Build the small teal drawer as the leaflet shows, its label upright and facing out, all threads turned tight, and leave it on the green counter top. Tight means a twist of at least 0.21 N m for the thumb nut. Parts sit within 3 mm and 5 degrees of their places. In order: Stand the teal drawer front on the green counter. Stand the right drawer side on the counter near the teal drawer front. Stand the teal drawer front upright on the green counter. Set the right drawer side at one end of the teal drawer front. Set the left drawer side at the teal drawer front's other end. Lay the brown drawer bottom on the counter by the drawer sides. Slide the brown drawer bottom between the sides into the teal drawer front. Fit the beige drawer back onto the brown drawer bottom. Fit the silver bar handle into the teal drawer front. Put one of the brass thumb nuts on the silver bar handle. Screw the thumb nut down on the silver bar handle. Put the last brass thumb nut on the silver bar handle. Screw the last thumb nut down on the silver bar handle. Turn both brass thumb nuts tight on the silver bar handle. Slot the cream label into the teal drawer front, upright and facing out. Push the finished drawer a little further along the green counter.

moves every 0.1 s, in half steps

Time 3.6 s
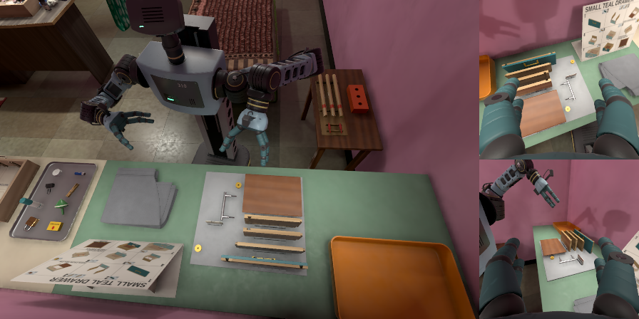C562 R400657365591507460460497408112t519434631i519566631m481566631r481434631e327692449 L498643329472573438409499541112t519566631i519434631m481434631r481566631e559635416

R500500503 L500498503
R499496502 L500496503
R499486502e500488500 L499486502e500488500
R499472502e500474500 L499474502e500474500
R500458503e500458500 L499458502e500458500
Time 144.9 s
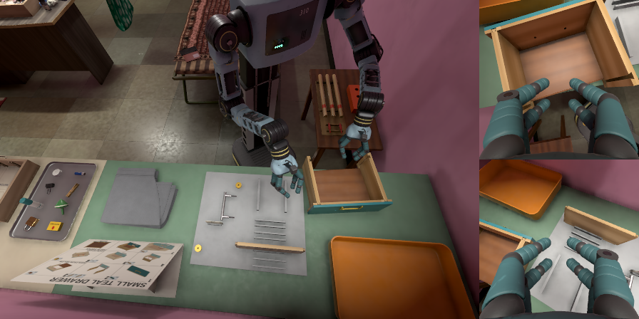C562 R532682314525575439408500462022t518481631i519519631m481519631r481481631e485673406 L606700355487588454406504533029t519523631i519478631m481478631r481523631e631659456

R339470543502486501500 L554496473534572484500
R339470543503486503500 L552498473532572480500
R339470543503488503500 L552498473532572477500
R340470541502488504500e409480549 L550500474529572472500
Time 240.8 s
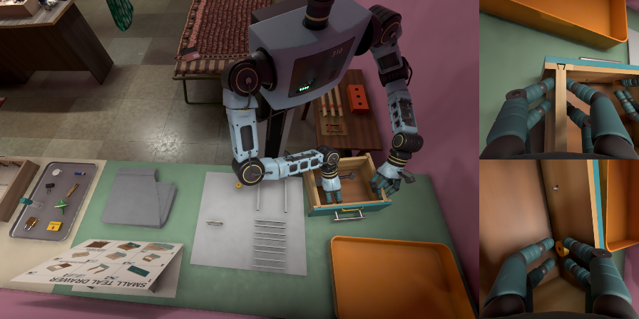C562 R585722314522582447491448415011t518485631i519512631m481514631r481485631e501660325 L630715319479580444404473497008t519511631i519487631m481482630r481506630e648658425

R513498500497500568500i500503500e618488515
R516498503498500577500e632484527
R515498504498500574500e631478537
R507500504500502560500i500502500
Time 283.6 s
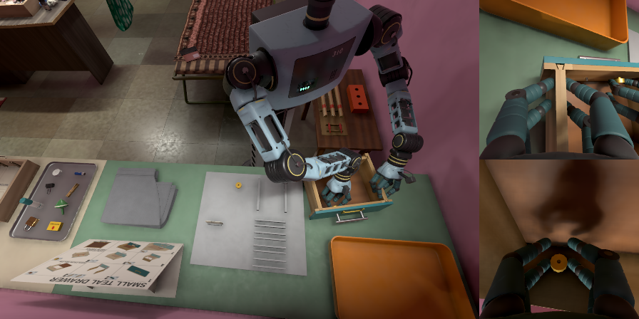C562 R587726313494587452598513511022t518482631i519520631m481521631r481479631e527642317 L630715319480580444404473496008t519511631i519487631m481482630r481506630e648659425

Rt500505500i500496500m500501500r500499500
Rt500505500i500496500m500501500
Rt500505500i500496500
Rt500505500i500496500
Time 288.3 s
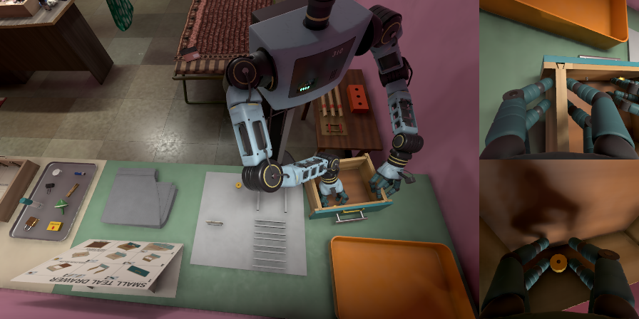C562 R587726313529585456596473511032t518476632i519524631m481524631r481476631e510643310 L630716319479581445404473497016t519515631i519483631m481478630r481511631e648659425

Lt500516500i500485500m500484501r500521500
Lt500510500i500490500m500493501r500514500
Rt500501500 Li500497500m500503500
Ri500499500
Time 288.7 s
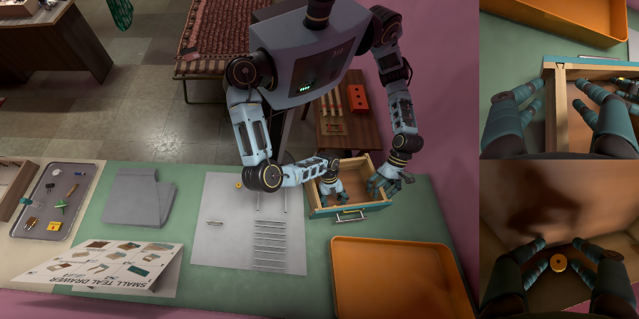C562 R587726313529585456596473511038t518473631i519527631m481526631r481474631e510643310 L630716319479581445404472497045t519531631i519469631m481466631r481530631e648658425

Lm500504500
hold
hold
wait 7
R499490502 L499490502
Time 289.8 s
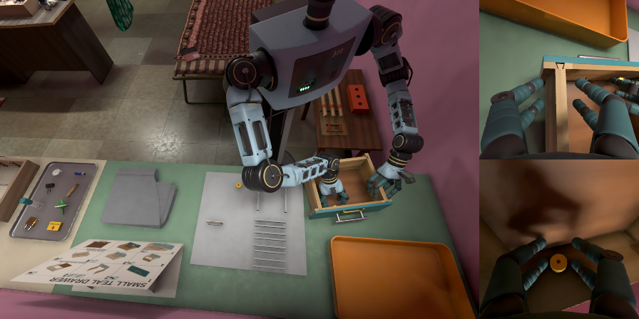C562 R587726313529585456596473511036t518474631i519526631m481526631r481474631e510643310 L630716319479581445404472497045t519531631i519469631m481469631r481530631e648658425

R498464506 L499470502
R497432510e494468479 L499446502
R496396517e492454472 L497424500
R493374518500502500500e490444468 L489416501498502499500
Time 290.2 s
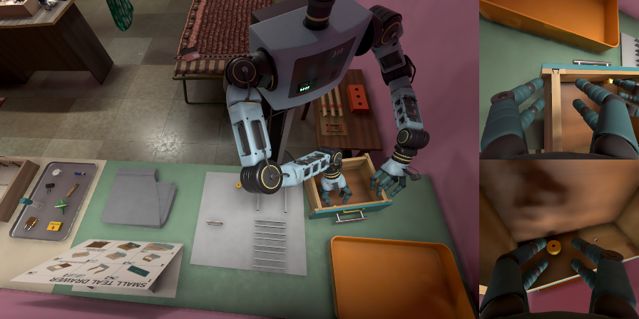C562 R587715315529585456596473511036t518474631i519526631m481526631r481474631e509639308 L630707319479581445404473497045t519531631i519469631m481469631r481530631e650657426

R487364515503508500500 L459422502493512499500
R472374505509520502500 L424440504488526498500
R449406489518538500500 L387464504483538496500
R428440471527556499500 L363486505478546495500e483516489
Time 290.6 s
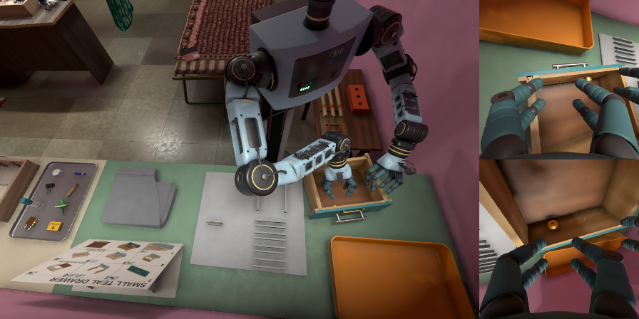C562 R583697316525587457596473501036t518474631i519526631m481526631r481474631e504631303 L621698320474578443404474509045t519531631i519469631m481469631r481530631e651656426

R414464456533570499500 L349498506477550496500
R406472453535576495500 L346502506477552496500
R405474452535578493500e407484503 L343504507476552498500
R402474452535578490500 L345504508474552499500
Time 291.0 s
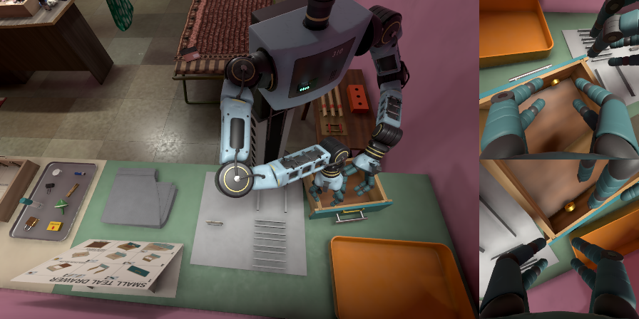C562 R567691308511595469584475452036t518474631i519526631m481526631r481474631e490629303 L592698320457571443412481543045t519531631i519469631m481469631r481530631e646660423

R402472452533578486500 L345504508475552502500
R402474452531578482500 L346504506475552502500
R402474452529578478500 L346504506475552505500
R402474452526578475500 L346506506476554506500
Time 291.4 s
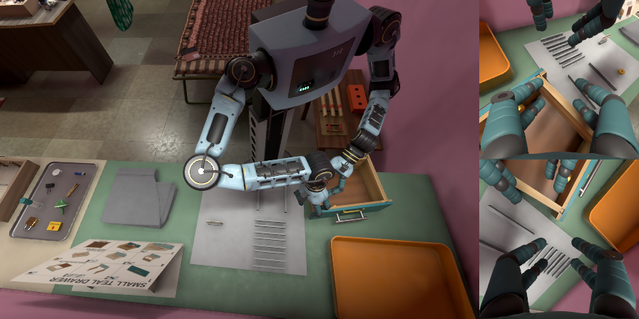C562 R551687299511598483552480417036t518474631i519526631m481526631r481474631e471625306 L566699321441562449428488569046t519531631i519469631m481470631r481530631e639665416

R401474453523578472500 L346506506477554509500
R401474453519576471500 L349506506478552510500
R402474455516576469500 L349504506478552513500
R402474455510576466500 L357504505480548512500
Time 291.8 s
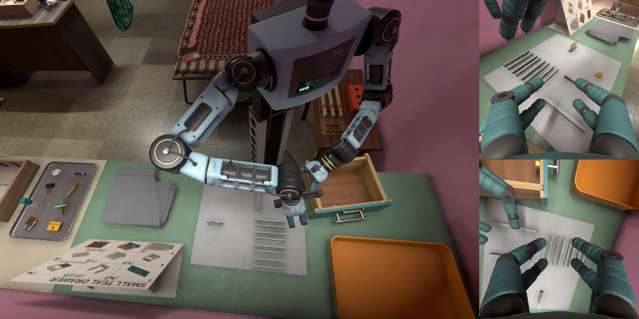C562 R535683291521597487508485401036t518474631i519526631m481526631r481474631e452619317 L541700321424553462452494588046t519531631i519469631m481470631r481530631e630668405

R403474457507578464500 L378504505481542510500
R403474457504578464500 L410504505486532507500
R403474457498578465500 L448502503492520504500
R404474459493576465500
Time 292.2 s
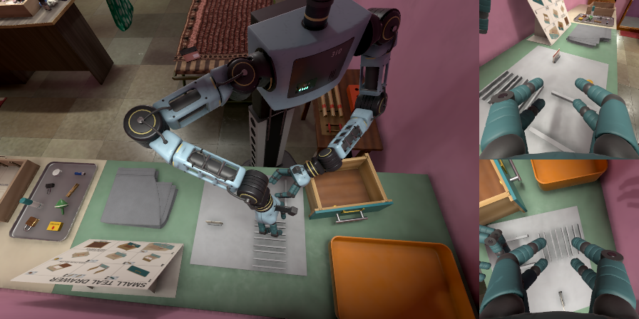C562 R521679284532592479467490406036t518474631i519526631m481526631r481474631e439608332 L526700322417547472468499595046t519531631i519469631m481470631r481530631e622668395

R404474459490576465500e457444592
R407476461486574467500
R413476464484572469500
R423480467486564473500
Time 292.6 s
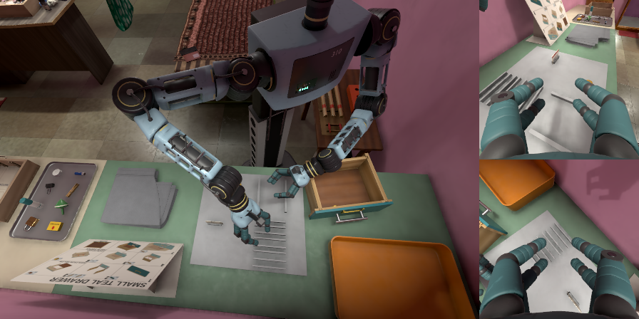C562 R503675276535582455426495433036t518474631i519526631m481526631r481474631e432600346 L526700322416547473469500595046t519531631i519469631m481470631r481530631e622669395

R438484474488552480500
R456488481492538485500
R475492489494522492500
R490494497
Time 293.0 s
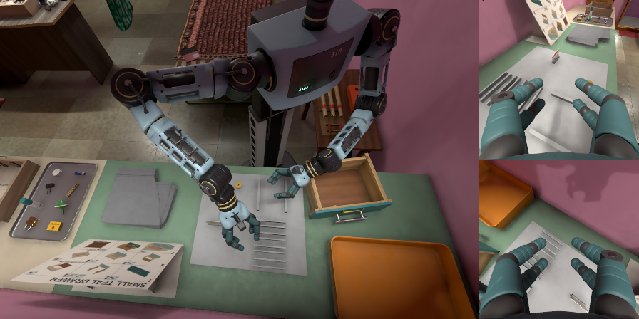C562 R496673272532577445413500450036t518474631i519526631m481526631r481474631e431597352 L526700322416547473469500595046t519531631i519469631m481470631r481530631e622669395

hold
hold
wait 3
R503498505 L502498504
L503500505
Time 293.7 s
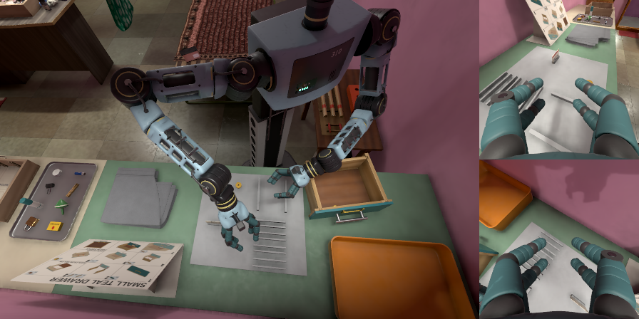C562 R496673272531577444413499450036t518474631i519526631m481526631r481474631e431597352 L526700322416547473469500595046t519531631i519469631m481470631r481530631e622669395

hold
hold
hold
L502498501
